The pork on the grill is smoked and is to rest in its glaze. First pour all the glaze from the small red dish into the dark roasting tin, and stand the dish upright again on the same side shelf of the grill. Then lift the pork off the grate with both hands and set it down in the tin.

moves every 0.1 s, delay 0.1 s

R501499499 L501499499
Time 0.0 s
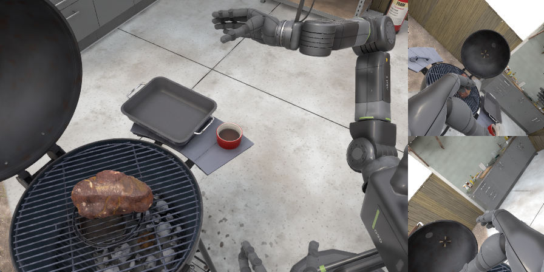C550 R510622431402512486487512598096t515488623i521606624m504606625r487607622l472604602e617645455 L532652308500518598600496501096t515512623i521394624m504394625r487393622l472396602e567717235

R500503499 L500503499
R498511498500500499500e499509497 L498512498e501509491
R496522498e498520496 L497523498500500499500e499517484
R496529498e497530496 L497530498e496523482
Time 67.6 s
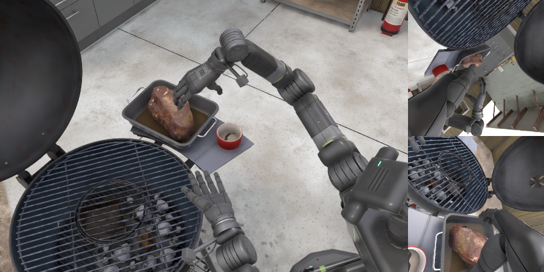C550 R498697448497597523408507462096t515477617i521616618m504617619r488618615l472613596e576699463 L496685373475438575519421441029t555396574i526359600m504346602r483355598l461380588e547698252

R504495498
hold
hold
hold
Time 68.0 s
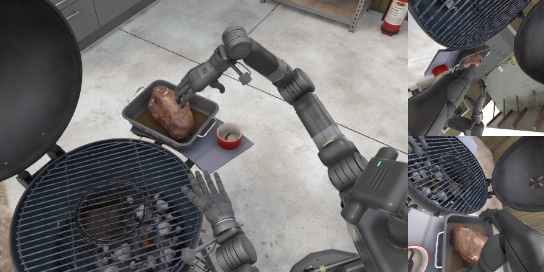C550 R498696448498597523408507462096t515477617i521616618m504617619r488618615l472613596e576698463 L496685373475438575519421441029t555396574i526359600m504346602r483355598l461380588e547698252

hold
hold
hold
hold
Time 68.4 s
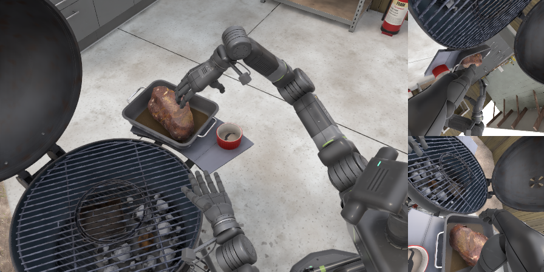C550 R498696448498597523408507462096t515477617i521616618m504617619r488618615l472613596e576698463 L497685373475438575519421441029t555396574i526359600m504346602r483355598l461380588e547698252

hold
hold
hold
hold
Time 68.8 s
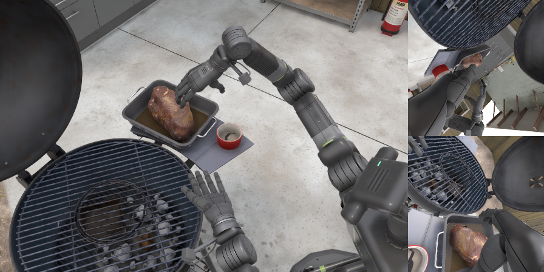C550 R498696448498597523408507462096t515477617i521616618m504617619r488618615l472613596e576698463 L497685373475438575519421441029t555396574i526359600m504346602r483355598l461379588e547698252

hold
hold
hold
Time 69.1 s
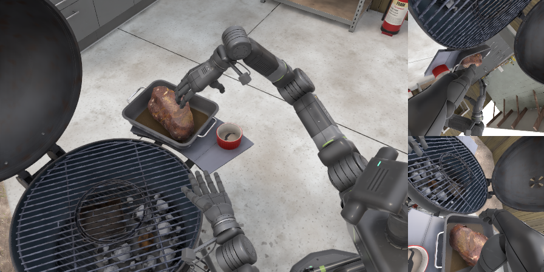C550 R498696448498597523408507462096t515477617i521616618m504617619r488618615l472613596e576698463 L496685373475438575519421441029t555396574i526359600m504346602r483355598l461379588e547698252

hold
hold
hold
hold
hold
hold
hold
hold
hold
hold
hold
hold
hold
hold
hold
hold
hold
hold
hold
hold
hold
Ll500500499
hold
hold
Ll499497496
hold
hold
hold
Li500500499
hold
hold
Li501496495
hold
hold
Li500497496
Li500497496
hold
hold
hold
hold
hold
hold
hold
hold
hold
hold
hold
hold
hold
hold
hold
hold
hold
hold
hold
hold
hold
Ll500501500
hold
hold
Ll499496496
hold
hold
hold
Ll500500499
hold
hold
Ll500501500
Ll500497496
hold
hold
Ll499497496
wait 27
Li500500499
hold
hold
Li500496495
hold
hold
hold
hold
hold
hold
hold
hold
Ll500501500
hold
hold
Ll499496495
hold
Ll499496495
done
